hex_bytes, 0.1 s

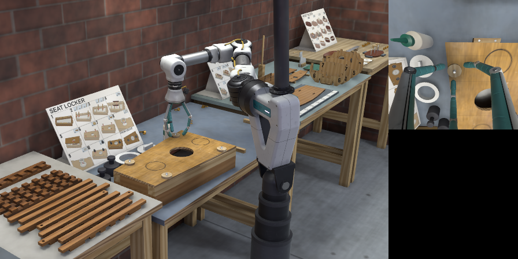R -76 852 2076, 0 100 -1, 41 -1 -91, 54, tips 0 -31 199, 33 19 200, -27 16 200. Base. Camera 971, 0 37 93, 100 -1 0

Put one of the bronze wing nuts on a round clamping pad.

7E779E70E7F581676DB9B80081A8017E67F88038227EE800800800800
